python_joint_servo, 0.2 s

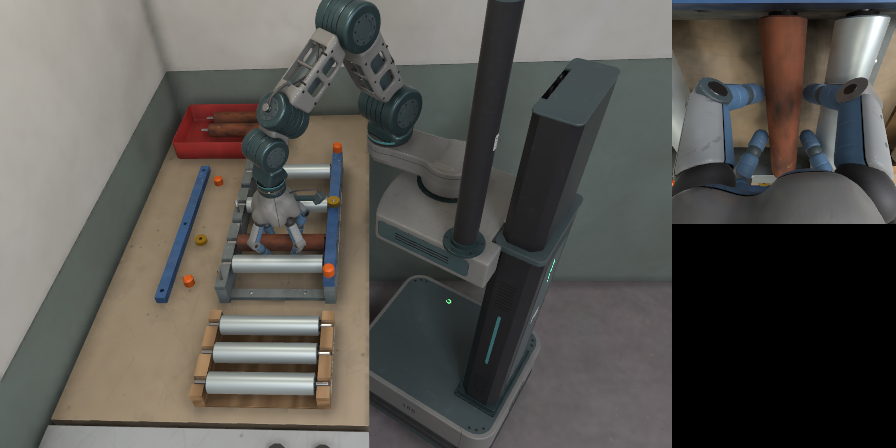R joints -5 -74 19 116 0 45 -1, 295 355 56, 0 0 -100, 19 98 0, 70, tips 0 -44 158, 44 0 157, 0 45 157, -44 0 157. Torso joints 588. Base. Camera -333 914 933, 45 -54 -71, -80 -60 -5
arm.servo_j([-0.080, -1.287, 0.338, 2.019, -0.002, 0.782, -0.010])
arm.gripper.move(0.070)
arm.move_thumb(0.000, -0.044, 0.158)
arm.move_index(0.044, 0.000, 0.157)
arm.move_middle(0.000, 0.045, 0.157)
arm.move_ring(-0.044, 0.000, 0.157)
torso.move(0.588)
base.move(0.000, 0.000, 0.000)

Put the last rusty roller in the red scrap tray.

arm.gripper.move(0.061)
arm.move_thumb(0.000, -0.039, 0.158)
arm.move_index(0.039, 0.000, 0.157)
arm.move_middle(0.000, 0.041, 0.157)
arm.move_ring(-0.040, 0.000, 0.157)
